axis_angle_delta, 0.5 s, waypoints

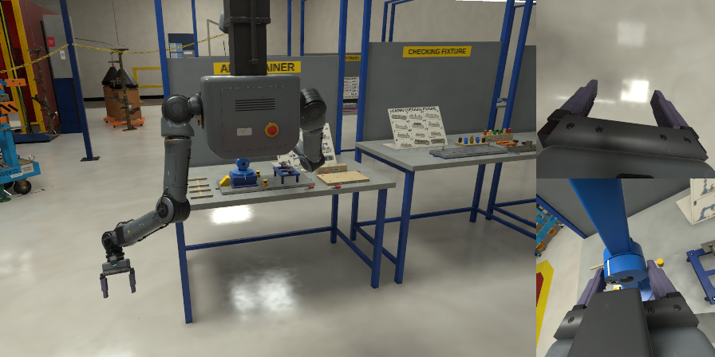R 679 -148 1050, 82 13 -55, -3 -96 -26, 73. L 72 530 596, -42 -4 -91, 9 99 -8, 94. Base. Camera -1270 286 1456, 92 -25 -31, -27 -96 -2

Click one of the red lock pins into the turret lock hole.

right position: -0.4 -0.2 0.2; gripper: 9.4
left position: -0.1 0.0 0.0
